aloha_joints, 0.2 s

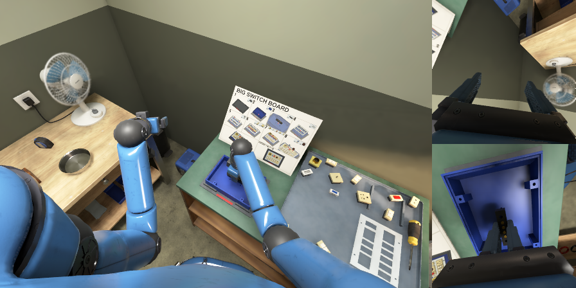R joints -28 22 77 0 -99 -40, 511 13 66, 0 0 -100, -93 37 0, 17. L joints 17 6 133 0 -87 0, 542 360 319, 75 23 -62, -30 96 0, 94. Torso joints 737. Base. Camera 102 17 854, 58 13 -80, 21 -98 0
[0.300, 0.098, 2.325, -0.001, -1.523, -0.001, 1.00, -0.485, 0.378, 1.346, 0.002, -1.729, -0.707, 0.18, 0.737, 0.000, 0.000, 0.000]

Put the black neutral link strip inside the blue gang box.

[0.301, 0.097, 2.326, 0.001, -1.523, -0.002, 1.00, -0.486, 0.377, 1.302, 0.000, -1.680, -0.707, 0.00, 0.737, 0.000, 0.000, 0.000]
